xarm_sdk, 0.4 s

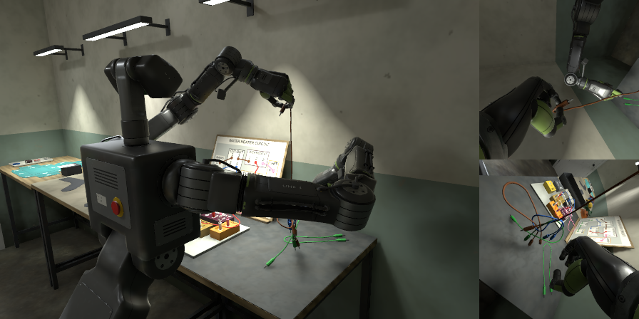R 536 -257 190, 26 4 -97, -18 98 0, 12, tips 17 28 107, 17 66 108, 6 44 74, -10 40 66, -21 39 59. L 431 -177 510, 75 -8 -65, 10 99 0, 0, tips 18 -34 106, 19 -55 109, 7 -45 63, -10 -43 56, -22 -42 51. Base. Camera -388 -733 564, 72 66 -21, 67 -74 -4
right.set_servo_cartesian([535.7, -256.7, 189.6, -179.8, 15.1, -169.7])
right.set_gripper_position(104)
right.move_thumb(17.5, 28.0, 106.6)
right.move_index(17.4, 65.9, 107.5)
right.move_middle(6.1, 43.8, 74.4)
right.move_ring(-9.6, 39.8, 66.2)
right.move_little(-21.2, 39.0, 59.3)
left.set_servo_cartesian([431.3, -177.4, 510.2, 179.6, 49.3, 173.8])
left.set_gripper_position(4)
left.move_thumb(17.6, -34.4, 106.1)
left.move_index(18.9, -54.6, 108.6)
left.move_middle(6.8, -45.1, 62.9)
left.move_ring(-10.5, -43.0, 56.3)
left.move_little(-21.8, -41.7, 51.2)
base.move(0.0, 0.0, 0.0)

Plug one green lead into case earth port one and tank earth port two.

right.set_servo_cartesian([535.6, -256.8, 189.3, -179.9, 15.1, -169.7])
right.set_gripper_position(107)
right.move_thumb(17.7, 27.6, 106.7)
right.move_index(17.2, 65.6, 107.4)
right.move_middle(6.0, 43.8, 74.3)
right.move_ring(-9.7, 39.7, 66.3)
right.move_little(-20.5, 38.9, 59.5)
left.set_servo_cartesian([432.7, -178.9, 595.5, 179.6, 57.0, 170.9])
left.set_gripper_position(0)
left.move_thumb(18.5, -44.5, 100.9)
left.move_index(21.7, -40.8, 99.2)
left.move_middle(6.8, -45.1, 62.8)
left.move_ring(-10.7, -43.3, 56.1)
left.move_little(-21.4, -41.7, 51.2)
base.move(0.1, 0.0, 0.0)
